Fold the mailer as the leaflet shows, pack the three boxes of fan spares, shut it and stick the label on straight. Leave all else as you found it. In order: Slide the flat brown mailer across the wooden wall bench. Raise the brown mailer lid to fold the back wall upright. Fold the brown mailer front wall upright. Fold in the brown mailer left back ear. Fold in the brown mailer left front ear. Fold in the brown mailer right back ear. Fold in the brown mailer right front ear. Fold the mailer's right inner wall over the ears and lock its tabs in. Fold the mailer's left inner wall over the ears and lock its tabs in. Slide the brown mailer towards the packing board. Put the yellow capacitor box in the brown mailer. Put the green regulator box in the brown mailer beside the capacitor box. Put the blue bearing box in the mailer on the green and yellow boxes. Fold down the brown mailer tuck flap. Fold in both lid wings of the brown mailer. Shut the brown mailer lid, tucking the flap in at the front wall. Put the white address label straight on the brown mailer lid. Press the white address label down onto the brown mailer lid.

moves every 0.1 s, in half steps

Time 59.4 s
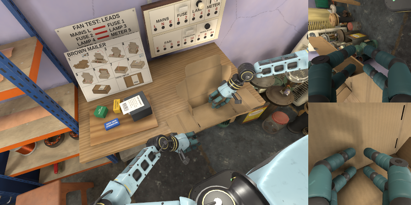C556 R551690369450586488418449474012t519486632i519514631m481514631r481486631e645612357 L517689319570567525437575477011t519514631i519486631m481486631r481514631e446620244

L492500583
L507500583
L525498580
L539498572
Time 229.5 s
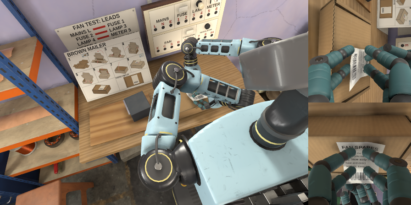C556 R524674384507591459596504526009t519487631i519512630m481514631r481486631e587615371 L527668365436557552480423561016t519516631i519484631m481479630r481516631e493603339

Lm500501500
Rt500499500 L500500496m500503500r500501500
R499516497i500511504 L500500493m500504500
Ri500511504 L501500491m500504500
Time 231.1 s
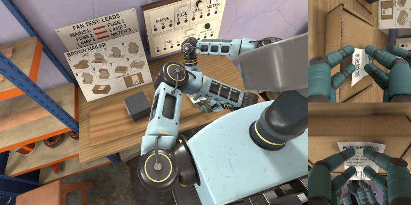C556 R524674384507591459596504527011t518486631i519513631m481514631r481486631e587615371 L528668361436557552480423561016t519516631i519484631m481485630r481516631e495603339

Ri500515504
hold
L498500499
Ri500515505
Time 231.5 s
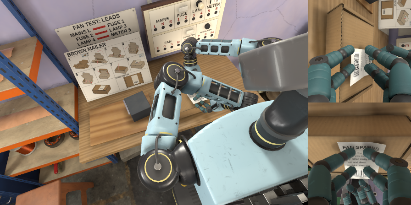C556 R524674384507591459596504527011t518486631i519513631m481514631r481486631e587615371 L528668361437557552480423561016t519516631i519484631m481484631r481516631e495603339

L502498494
Ri500515505 L505496482503500502500
L497492472505500503500
Ri500516505 L474488467508500503500e493482500
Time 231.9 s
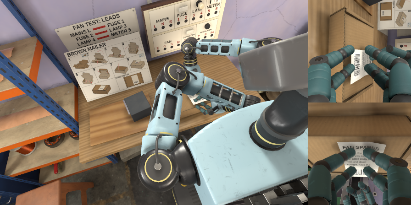C556 R524674384507591459596504527011t518486631i519513631m481514631r481486631e587615371 L528667358436556553481422559016t519516631i519484631m481484631r481516631e496603339

L445480467508500503500e474458500
L422474467508500503500e464432496
L406470466508500503500e465408487
L397470468508498503500e472394477
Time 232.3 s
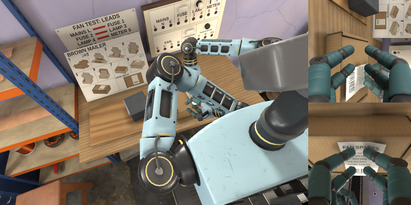C556 R524674384507591459596504527011t518486631i519513631m481514631r481486631e587615371 L515663352437552557483418555016t519516631i519484631m481484631r481516631e490593338

Ri500517505 L413474473505498503500e476418478
L445484482
hold
hold
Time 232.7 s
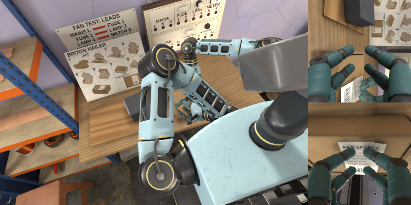C556 R524674384507591459596504527012t518486631i519514631m481514631r481486631e587615371 L505660349436550558483417553016t519516631i519484631m481484631r481516631e487582335

L499500502
hold
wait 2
L501502503
hold
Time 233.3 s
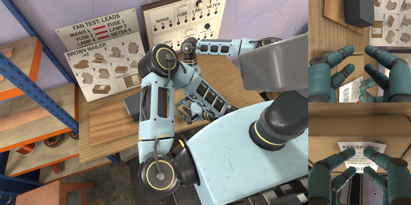C556 R524674384507591459596504527012t518486631i519514631m481514631r481486631e587615371 L505660349435550557483417554016t519516631i519484631m481484631r481516631e487582335

hold
Ri500517504 L501500503
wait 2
R504498498
R504482498502500501500t500494500i500524503m500506500r500494500
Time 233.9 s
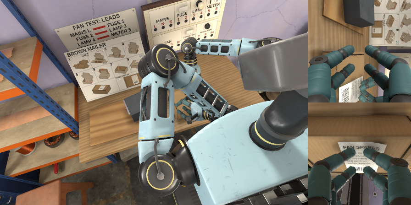C556 R524674384507591459596504527012t518486631i519514631m481514631r481486631e587615371 L505660349435550557483417554016t519516631i519484631m481484631r481516631e487582335

R505474492512500503500i500525503
R506472483526498505500i500515500
R507476474536498507500i500493498 L502498494502500501500
R506482473542498508500i500485497
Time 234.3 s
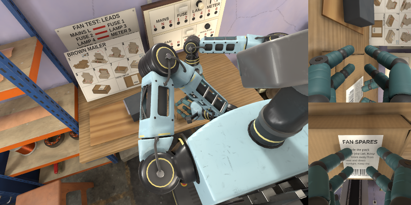C556 R525670382506596471596503528039t518480631i519535634m481520631r481480631e594611372 L506660350435550557483417554016t519516631i519484631m481484631r481516631e487582335

R506486473544500509500
R507492471542500508500i500491498e540472500
R511510457532500506500e532482499
R516528446519498503500
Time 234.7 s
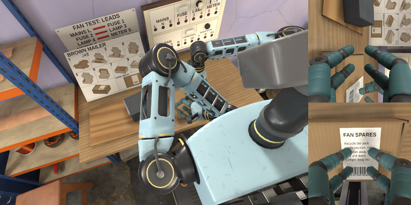C556 R526668379501600494596501528026t518480631i519522631m481520631r481480631e601606372 L506660350435550557484417553016t519516631i519484631m481484631r481516631e487582335

R513538454
R507536474
R502536489
R500532496
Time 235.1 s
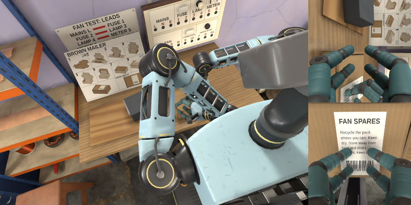C556 R528675372500600500596500529024t518480631i519521631m481520631r481480631e603608372 L506660350435550557484417553016t519516631i519484631m481484631r481516631e487582335

R499522497
hold
hold
hold
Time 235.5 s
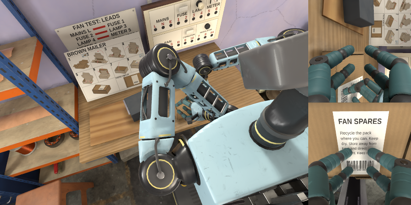C556 R528676372500600501596500529024t518480631i519521631m481520631r481480631e603609372 L506660349435550557484417553016t519516631i519484631m481484631r481516631e487582336

R501492498i500499501 L468486501t500513500i500488500m500488500r500512500e475476491
R503472499t500492501i500506501m500507500r500493500 L438470501t500517500i500483500m500483500r500517500e457442475
R518456502t500484500i500514500m500513500r500487500 L415456500r500515500e435426464
R536446507t500487500i500513500 L416454498
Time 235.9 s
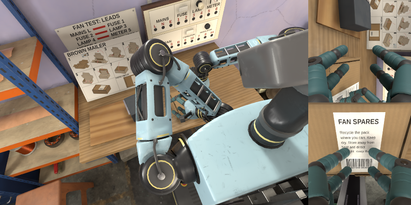C556 R529673372500600500596500529035t519474631i519525631m481525631r481475631e604607372 L497657350435550558483417553043t519530631i519471631m481471631r481529631e481575332

R565448513t500493500i500508500 L441468496
R585452519t500499500i500503500 L471484498
R601454524
R606456523
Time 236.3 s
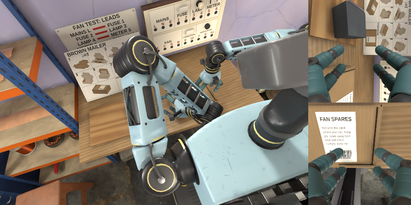C556 R542664375500600500596500529050t519467631i519533631m481533631r481467631e618604369 L490653350435550558483417553049t519533631i519467631m481467631r481533631e474570329

R606456523
R606454523
R604454524
R599458523
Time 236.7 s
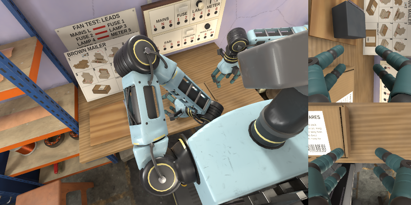C556 R560657380499600500596501529050t519467631i519533631m481533631r481467631e635602361 L490652350435550557483417553050t519533631i519467631m481467631r481533631e474570329

R569470515
R536484507
hold
hold
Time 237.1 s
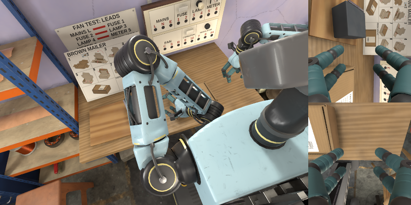C556 R569653382500600500596500529050t519467631i519533631m481533631r481467631e641602356 L490652350435550557484417553050t519533631i519467631m481467631r481533631e474570329

hold
hold
hold
L500498496
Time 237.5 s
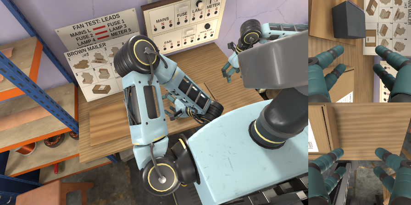C556 R569653382500600500596500529050t519467631i519533631m481533631r481467631e641602356 L490652350435550557484417553050t519533631i519467631m481467631r481533631e474570329

L499498494
hold
hold
hold
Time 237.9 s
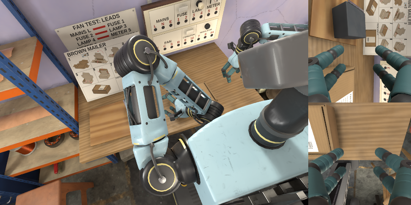C556 R569653382500600500596500529050t519467631i519533631m481533631r481467631e641601356 L490652350435550557484417553050t519533631i519467631m481467631r481533631e474570329

hold
hold
hold
hold
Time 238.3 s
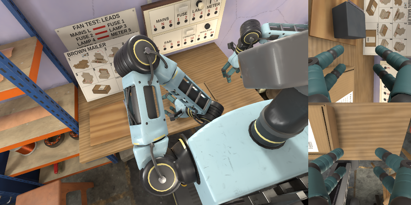C556 R569653382500600500596500529050t519467631i519533631m481533631r481467631e641602356 L490652350435550557484417553050t519533631i519467631m481467631r481533631e474570329

hold
hold
hold
hold
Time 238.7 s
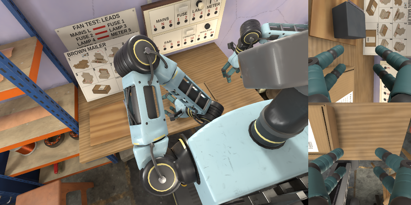C556 R569653382500600500596500529050t519467631i519533631m481533631r481467631e641602356 L490652350435550557484417553050t519533631i519467631m481467631r481533631e474570329

done
